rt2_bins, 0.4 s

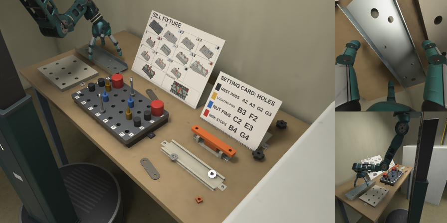R 487 48 59, 0 -1 -100, -23 97 -1, 148, tips 0 -85 153, 73 42 153, -73 42 153. Base. Camera -496 -851 776, 66 36 -66, 48 -88 1

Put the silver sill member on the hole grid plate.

0 128 127 107 128 128 128 0 128 128 128 128 128 128 128 128 128 128 128 128
